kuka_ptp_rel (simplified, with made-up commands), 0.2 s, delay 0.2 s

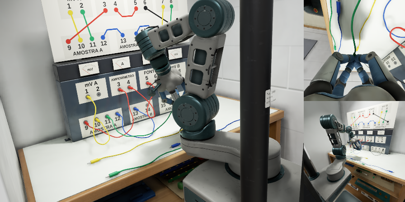R joints -26 4 -21 136 56 57 6, 426 -32 143, 9 -45 -89, 81 -48 33, 1, tips 0 -12 157, 13 0 157, 0 8 156, -9 0 155. Torso joints 581. Base. Camera -341 549 441, 83 -49 -28, -53 -84 -10

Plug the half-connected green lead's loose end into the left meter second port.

PTP_REL {A1 -3.17, A2 -2.14, A3 0.34, A4 -2.86, A5 1.88, A6 0.36, A7 -5.39}
GRIP(0.0)
